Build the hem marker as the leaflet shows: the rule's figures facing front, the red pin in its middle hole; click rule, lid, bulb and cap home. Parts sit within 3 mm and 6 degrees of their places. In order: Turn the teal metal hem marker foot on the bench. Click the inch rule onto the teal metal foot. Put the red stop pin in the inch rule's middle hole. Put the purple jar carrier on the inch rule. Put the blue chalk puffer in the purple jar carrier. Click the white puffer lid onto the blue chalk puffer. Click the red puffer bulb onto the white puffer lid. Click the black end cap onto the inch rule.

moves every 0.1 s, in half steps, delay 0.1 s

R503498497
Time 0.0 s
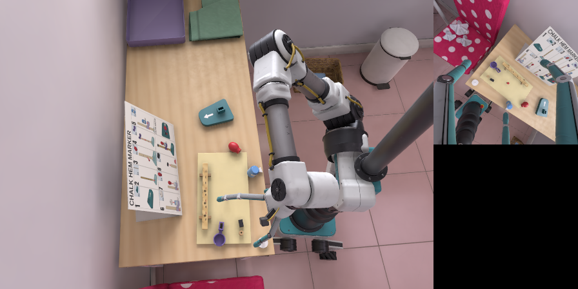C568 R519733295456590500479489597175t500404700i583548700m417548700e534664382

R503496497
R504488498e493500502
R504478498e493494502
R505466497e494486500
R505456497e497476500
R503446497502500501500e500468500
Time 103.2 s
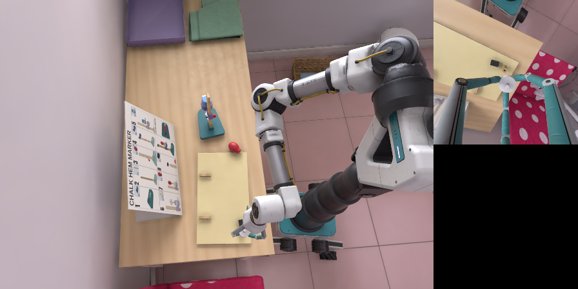C568 R518795289481598489495488401033t500481697i522513699m479512698e540729386

R413406551488500526500
R414406555486500525500
R419410565488500526500
R424412574488500526500
R429418587489500525500t500538484i447470470
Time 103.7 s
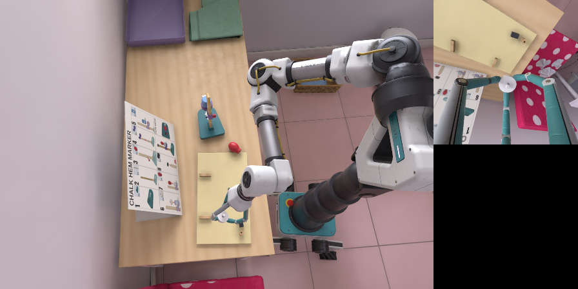C568 R498775300464591480498478403033t500481697i522513699m480513698e537719403

R437422596494500522500
R444428606502502515500
R450434611509502508500i446471469e512436583
R461442617514504502500e514432581
R465448624517504502500
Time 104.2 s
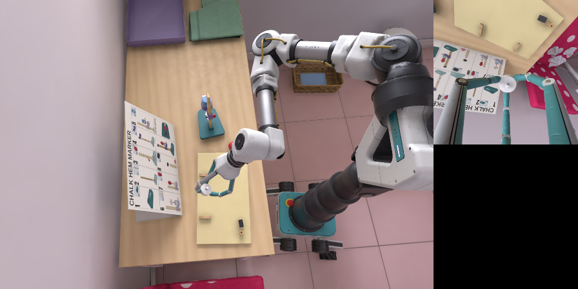C568 R484760322453586479500477403033t500481697i522513699m480513698e541709423

R477454629517504502500
R483462631517504502500
R487464633516504500500
R487466633516504500500
R489466634516504500500
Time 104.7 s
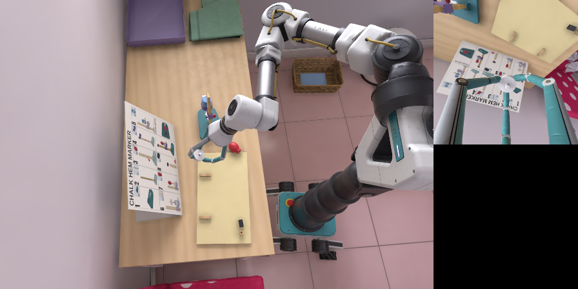C568 R479751350451587490498488401033t500481697i522514699m480513698e548697439

R489466634516504500500t500537485e564446570
R489466634516504500500e567444567
R489466634516504500500
R489466634516504500500i446470469m554472469
R489466634516504500500
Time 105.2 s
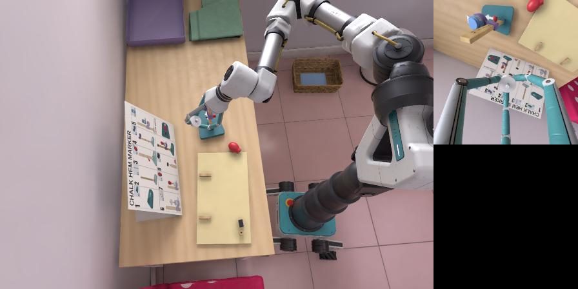C568 R476745380451587501495499400033t500481697i522514699m479513698e561686454

R487468635516504500500
R489472634517504499500
R490480635518506500500
R493488632520506499500
R497504625512504489500i446471469m555473468
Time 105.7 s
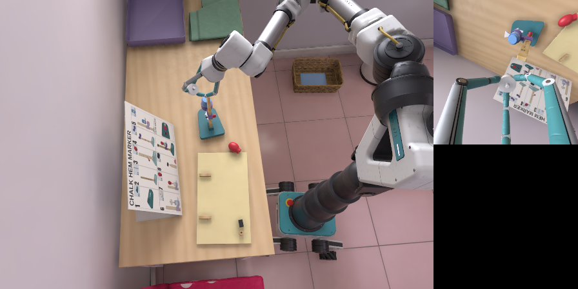C568 R474740409451586513492510401033t500481697i522514699m480513698e574679462

R500518612504502477500
R501534589494500465500e506478505
R506550566486500458500
R510566540483500456500
R514576523481500454500t500536486
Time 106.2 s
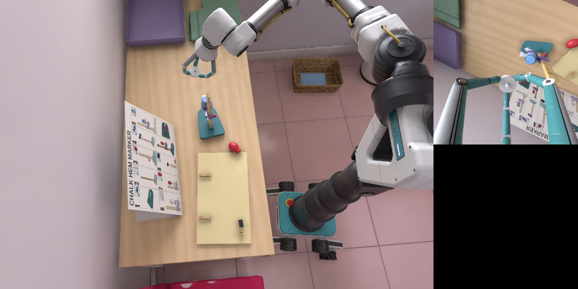C568 R475747430469594512494511401033t500481697i522514699m480514698e578675464

R516582509481498454500
R517580499480498456500
R521578473485498466500
R524574449489500477500
R527562433495500488500i445472468
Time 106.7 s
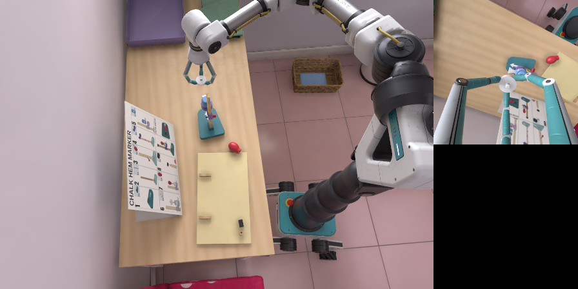C568 R479764430499600499497499400033t500481697i522514699m480514698e568678459

R523544432
R517522451
hold
hold
hold
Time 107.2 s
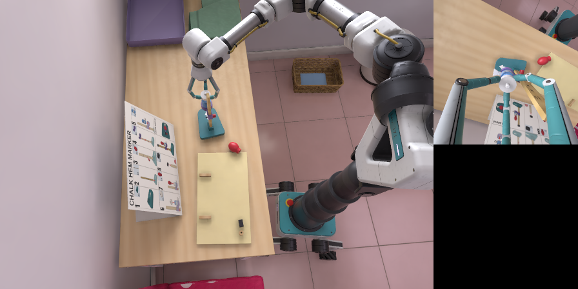C568 R483772420503600497496498400033t500481697i522514699m480514698e565683457

hold
hold
Rt500535486m555472467
hold
R503496497
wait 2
R503508497
R503518497499500502500t500534487i444472468m554472468
R503526497
R503524497
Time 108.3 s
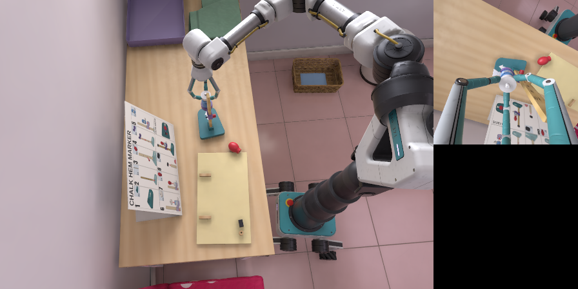C568 R483773420503600497496497400033t500481697i522514699m480514698e565683457

R503522497
R503518497
R501512498
hold
Ri445471468m556474468
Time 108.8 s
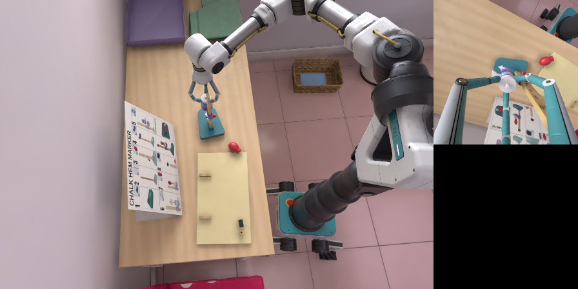C568 R483778420502600497496497400033t500481697i521515699m479513698e565685456

R503498497
hold
hold
R503506497
R503514497
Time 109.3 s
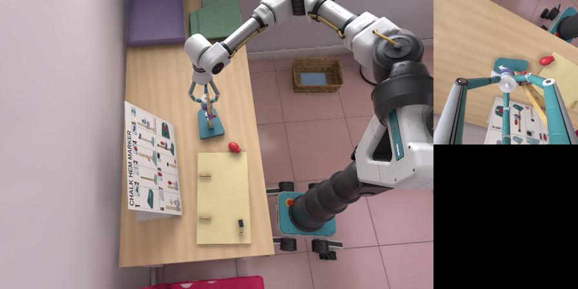C568 R483779420502600497496497400033t500481697i522514699m480514698e565686456

R503522497t500533488i445471467
R503526497e495504496
hold
Rt500540481i448469471m550469471
R505522497
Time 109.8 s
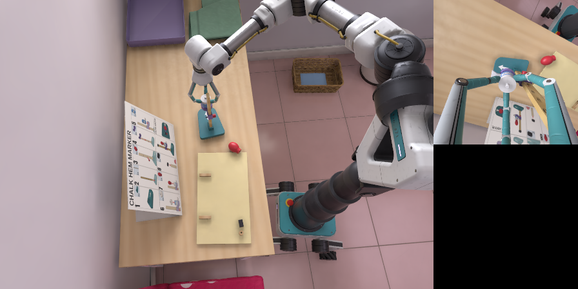C568 R483780419501600497496497400033t500480698i522513698m480513698e564686456

hold
hold
R504510498
R504498498
R504488498
R504480498
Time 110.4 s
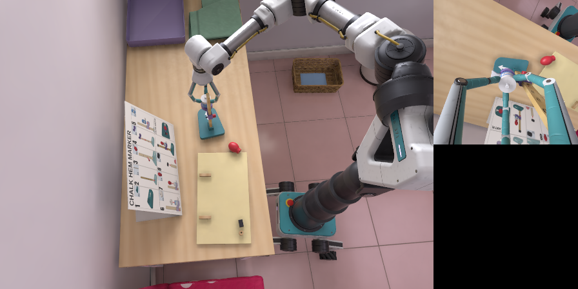C568 R483780420502600496496496400033t500481697i522513698m479512698e564685456

R504478498
hold
hold
hold
hold
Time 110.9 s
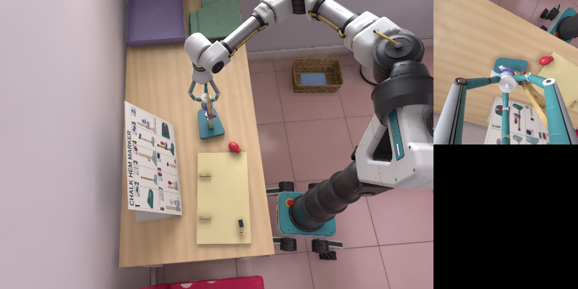C568 R483778420502600497496497400033t500481697i522514698m479512698e565684456

R503504497t500540483i449468471m552472471
R503512497
R503514497
hold
Ri446470470m550469471
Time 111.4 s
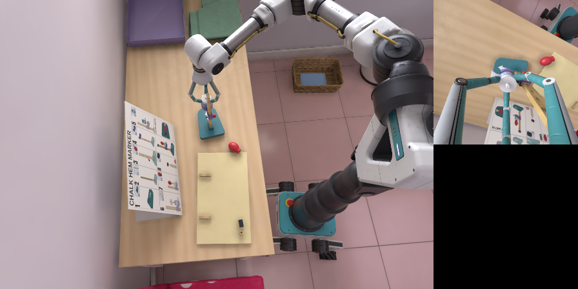C568 R483780420502600497496497400033t500481697i523512698m481514698e565685456

hold
hold
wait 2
R503500497
hold
Ri446471470m550469471
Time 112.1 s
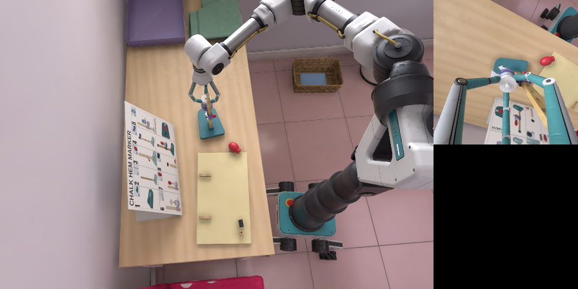C568 R483780420502600497496497400033t500481697i523513698m480513698e565685456

hold
hold
Rt500534486i454473477m544473477
Rt500515495i480488493m520488493
Rt500499500i501500500m500501500
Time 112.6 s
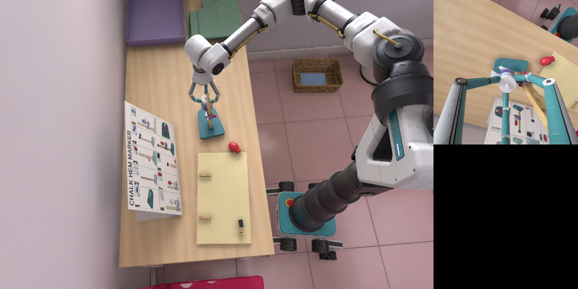C568 R483780419502600496496497400033t500481697i522514698m479512698e565685456

Rt500499500m500501500
Rt500499500i502500500m499501500
Rt500499500i502501500m499500500
Rt500496500i503502500m497501500
Rt500492501i504502500m496502500
Rt500492502i502501501m497502501
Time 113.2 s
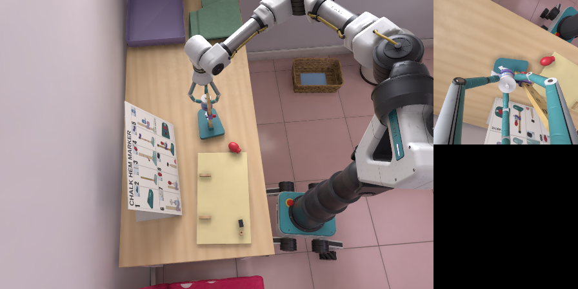C568 R483780420502600497496497400042t500476697i526516698m476514699e565685456

Ri501500501m498501501
Rt500498501
hold
hold
R500470500t500497500i502501500m498502500
R500442503
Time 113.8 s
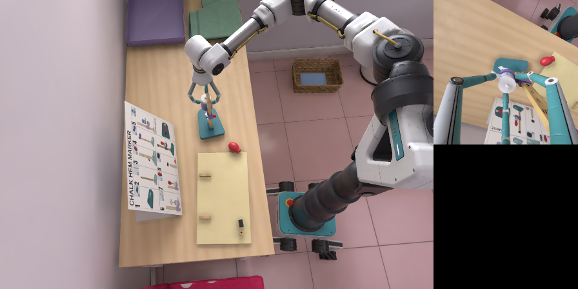C568 R483780419502600497496497400052t500468699i528517699m472516699e565685456

R497412513m498501500
R496398526
R495386536
R498380538498500499500
R520386523494508498500
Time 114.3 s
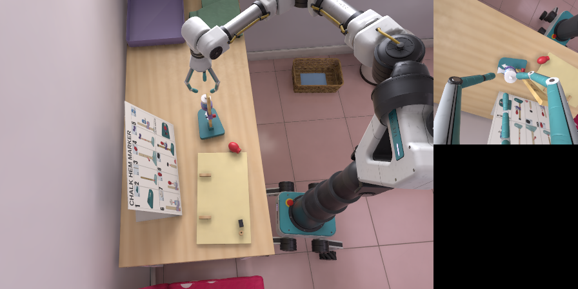C568 R482762424502600497496497400056t500465699i530517699m470517699e566680458

R545400497490518496500e541458526
R573426468484528497500
R591448445481534497500
R600470431478538494500
R597484426477540493500
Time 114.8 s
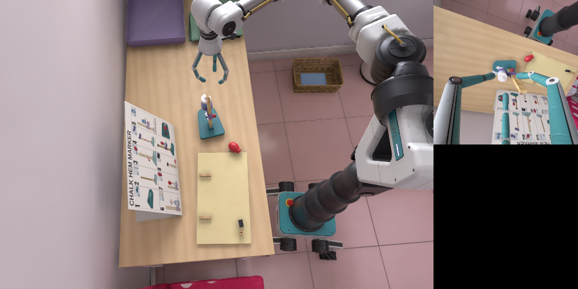C568 R494745421502599487481488403056t500465699i530517699m470517699e576672464

R586500426477540490500
R572514430477540490500
R557532435475540489500
R544550440475540489500
R533576444477538487500
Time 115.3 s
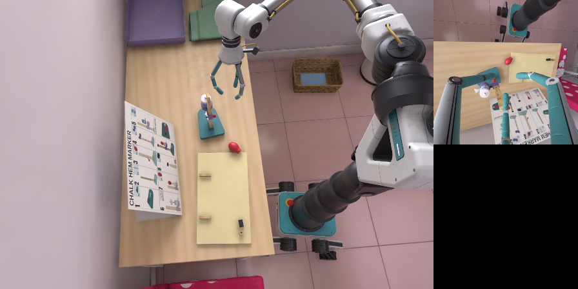C568 R509747405501596471453475416056t500465699i530517699m470517699e589670468

R524598449478536486500
R515616452479532487500
R511626457481528488500
R506630463485524490500e480538490
R503630466487522491500
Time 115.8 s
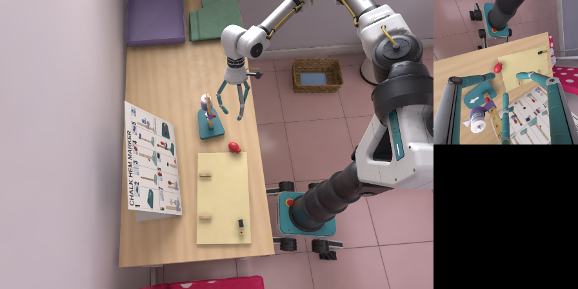C568 R513768394502590456432469434056t500465699i530517699m470517699e590676468

R501630469488520492500
R501632469488520489500
R501630469489518491500
R501624472489518491500
R501608474491516492500e470554474
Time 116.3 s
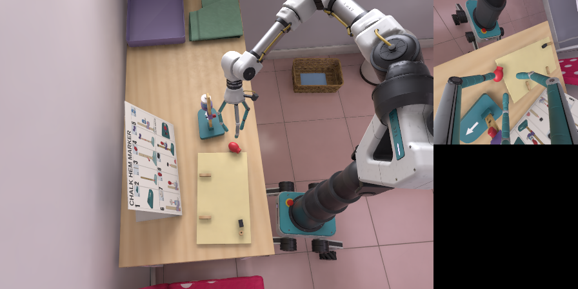C568 R513796388502585447421469447056t500465699i530517699m470517699e583687463

R502584480494514495500e474542478
R501550487497508497500
R501522493
hold
hold
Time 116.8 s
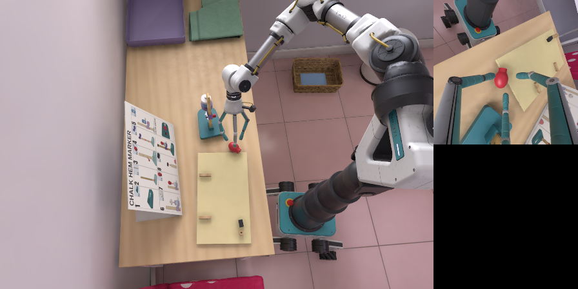C568 R512810384501583444416470454056t500465699i530517699m470517699e578695459

hold
R502510494499510502500
R501522490497518500500
R503534487496524499500
R502538486496524499500
R501544487497518500500
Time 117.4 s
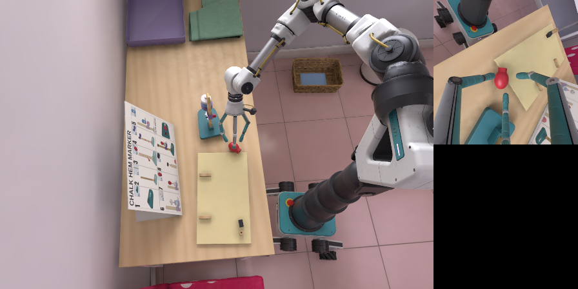C568 R512813383497582443413470461056t500465699i530517699m470517699e579697459

R502546489
R502532491
R502516494
hold
hold
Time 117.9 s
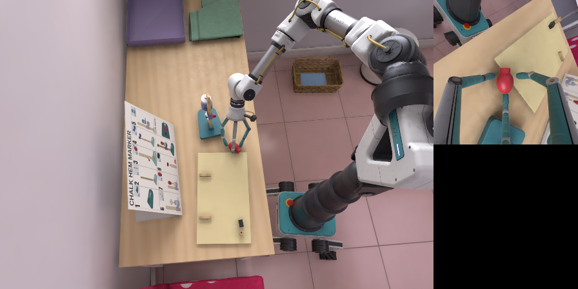C568 R512821382493581442410469469056t500465699i530517699m470517699e578701457

hold
Rt500504500i496497500m504498500
hold
Rt500504500i496497500m504498500
Rt500504500i496498500m504497500
Rt500504500i496498500m504497500
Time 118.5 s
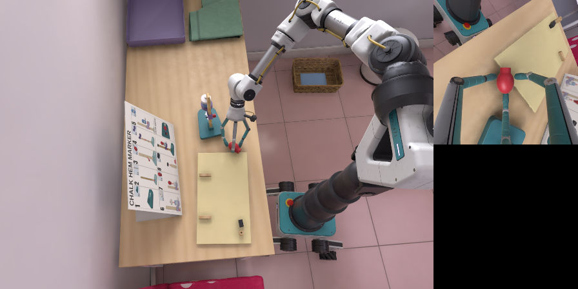C568 R512821382493581442410469469048t500469699i526515699m474515699e578701457

Rt500504500i496498500m504498500
Rt500507499i491495498m509495498
Rt500524492i470482488m530483488
Rt500539484i452472475m547472475
R503498497t500543481i447468469m552470470
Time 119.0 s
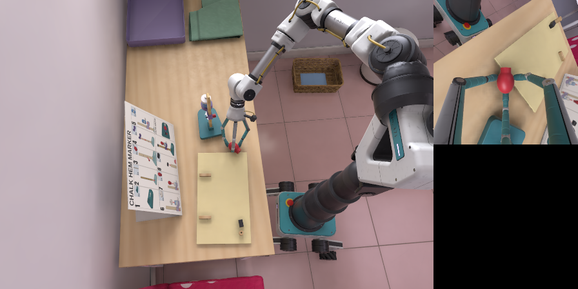C568 R512821382493581442410469469040t500473699i523514699m478513699e578701457

hold
Rt500540484i449465469m551469471
Rt500539484i449464469
hold
hold
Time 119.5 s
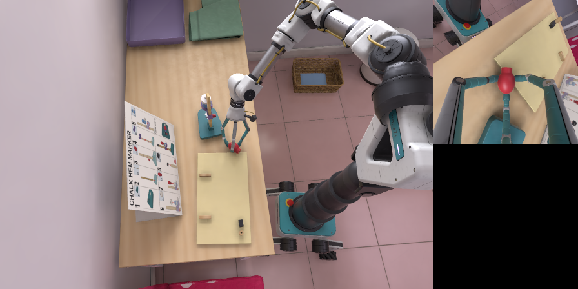C568 R512821382492581442410469469037t500476697i521516699m480514699e578701457

R503470500
R505444504502500501500
R507424514502496513500
R513422522506492527500
R519422533508488536500
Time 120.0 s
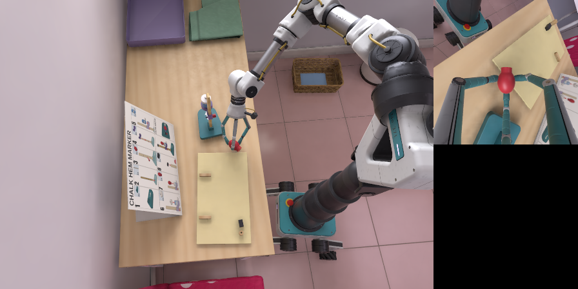C568 R512814382491581443411468468037t500476697i522515699m480513699e581697459

R522420538511486542500i449464468m549469471
R518416543513484543500
R510414543514484544500
R502410547514484544500
R490406550517486544500
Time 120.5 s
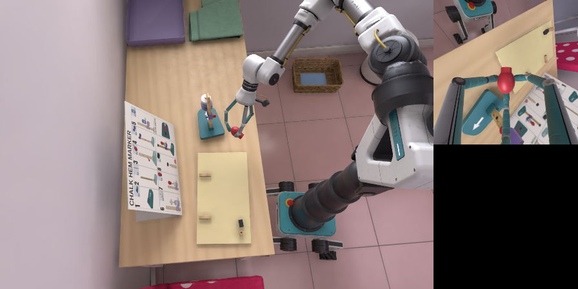C568 R514798391474581448427448456037t500476697i522514699m480513698e596684467

R478400555517486544500
R468398557520486544500
R457398561521486543500
R450400560522488541500
R445410556524488540500i449463468m549469471
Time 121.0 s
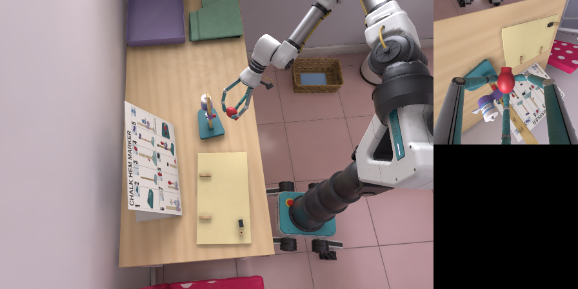C568 R508777404454576454451435442037t500475697i522514699m481513698e609670470

R445422550527490539500
R450442541525490538500
R455456533525492535500
R467474519520492528500m547469472
R476484509516494522500
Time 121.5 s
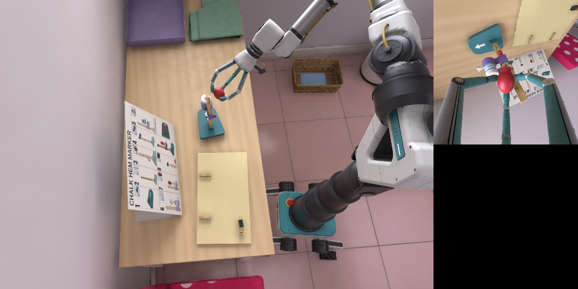C568 R495762416437569464473437427037t500475697i523513699m481513698e614665471

R486494501511496515500
R489494501508498512500
R489494501508498509500
R487494499508498509500
R487492497506496511500
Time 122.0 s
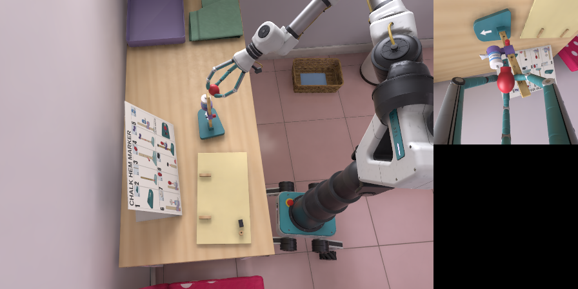C568 R491761418430564468482442421037t500475697i523513699m481513698e613667470

R488492495506496511500
R488494495509496511500m546468473
R487496497511498512500
R483498498514496515500e477502501
R480498496514496518500e479504500
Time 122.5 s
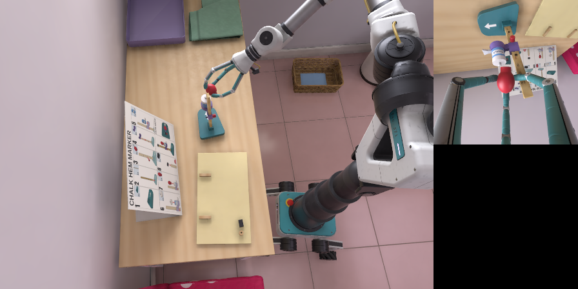C568 R489761419427562471488446417037t500474697i522513699m481512698e611669470

R479502500517496517500e476504500
R479508500520496517500e473506500
R483502493517498515500e473504500
R488498489512498511500e479500500
R495496490e486496501
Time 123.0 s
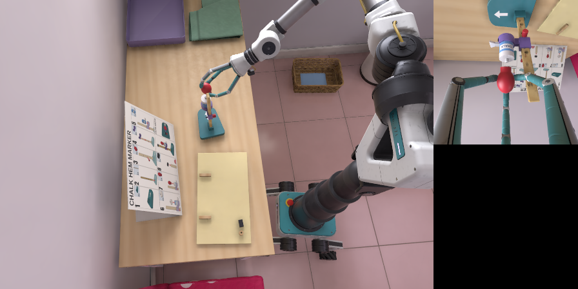C568 R484762420421556475496454411037t500474697i522513699m481512698e606670470

Rt501541484i448465467m545469473
hold
hold
hold
hold
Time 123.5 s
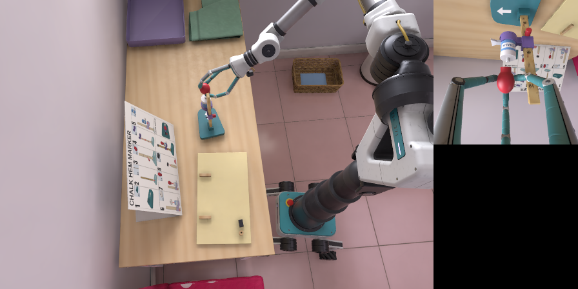C568 R483762420419554476497457410037t500474698i522513699m480512698e604669470

hold
hold
R502492489
R501490487
R501490487t501541484i449464467m545470474
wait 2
R502494491
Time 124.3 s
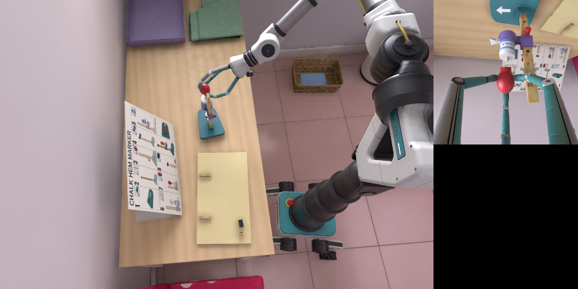C568 R483762419419554476497457410037t500474698i522513698m480512698e604669470

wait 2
R504496493499502507500
R505498491498502514500
R505502491494502524500
R506504490492500530500t501541485i449463467m544470475
R506504490493500529500
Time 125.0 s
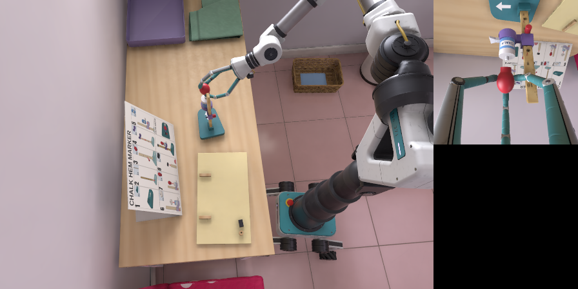C568 R483762419416549477499456410037t500474698i522513698m480512698e604670470

R508504491494500524500
R507502492497500516500
hold
Rm545472475
hold
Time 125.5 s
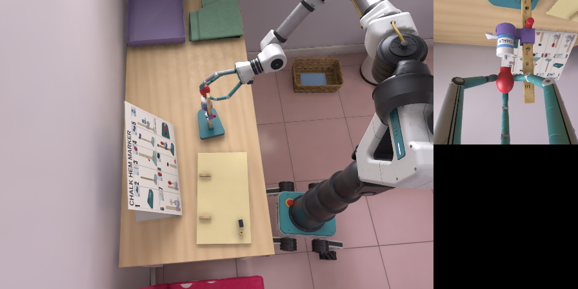C568 R483762418409534475506452412037t500473698i521512698m480510698e600672470

hold
hold
Rt501542484i450463467m544473476
R500498500
R502498501
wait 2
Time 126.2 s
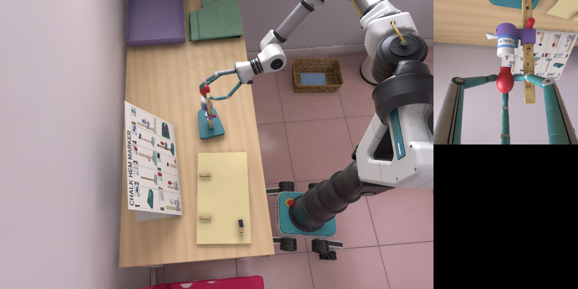C568 R483762419409534475506452412037t500473698i521512698m480511698e600672470

hold
R501508496500500506500
R501518496501500508500e483520495
R501524493t501542484i450462467e481526494
R502522494
R504520495
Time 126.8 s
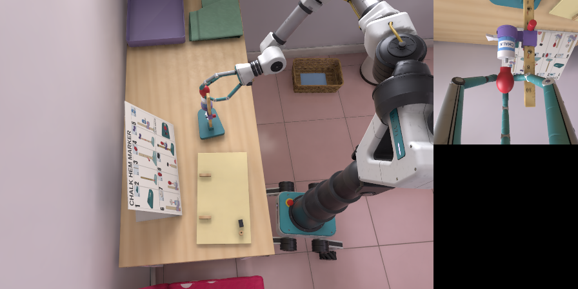C568 R483765418408531475508453412037t500473698i521512698m480511698e598674469

R504518495
hold
hold
hold
R503494497
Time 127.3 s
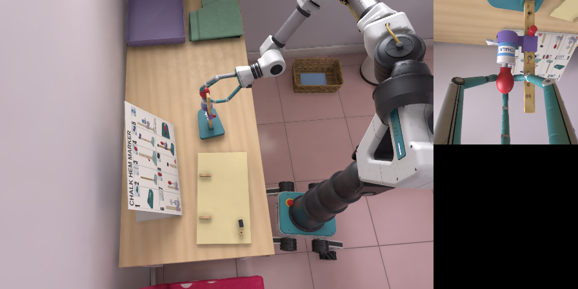C568 R483767418408530475508453412037t500473698i521512698m479511698e596676469

R503480497t501542484i451461467m544473477
R503466497
R501460498
R503468497
Rt501542484i451462468
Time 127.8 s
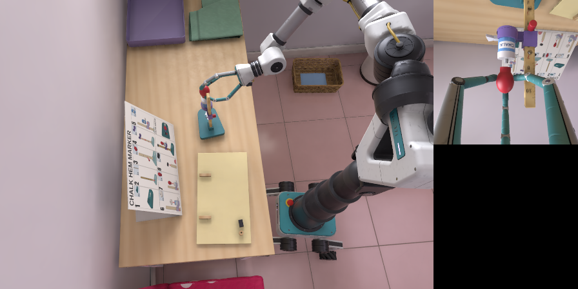C568 R483763418408531475508453412037t500473698i522512698m480511698e599674469

hold
hold
hold
R502506494t501542483i451461467m542474477
R502518494499500502500
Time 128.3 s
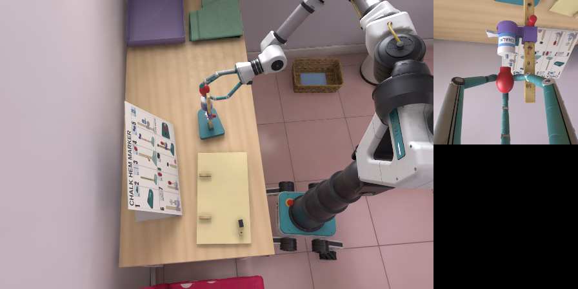C568 R483762419408531475508453412037t500473698i522512698m480511698e600674469

R502524494
R501524496
R503522497t501543484i451462468m541474479
R504518495
R503514497
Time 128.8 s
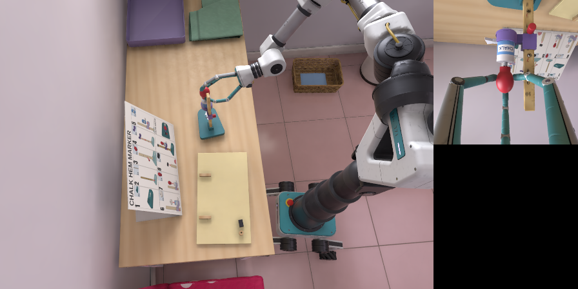C568 R483767418408530475508452413037t500472698i522511698m480510698e597676469

hold
hold
hold
R504492495
R504478495
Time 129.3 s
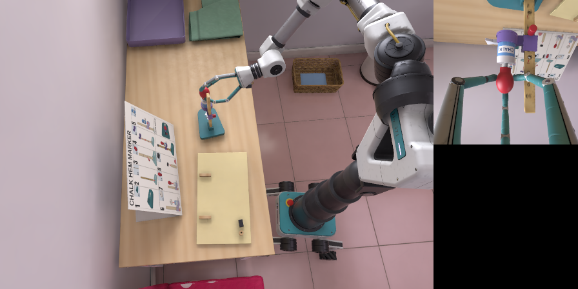C568 R483767418408529475509452413037t500473698i521512698m479511698e596677468

R503466497
R501460498t501543483i451461467m541474478
R503468497
R503480497
Rt501543484i452462468m540474479
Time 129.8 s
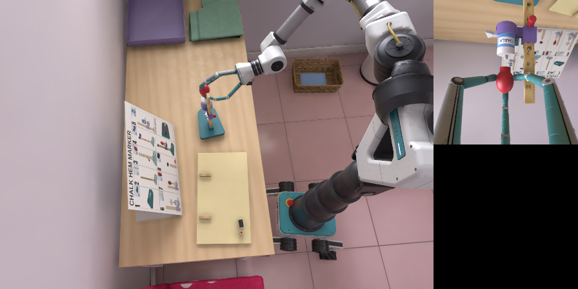C568 R483762418408530475508452413037t500472698i522511698m480510698e600674469

hold
hold
R500508497500500497500t501543483i451461467
R500520497501500496500
R500526497500500494500
R501526496501500496500t501543483i452462468
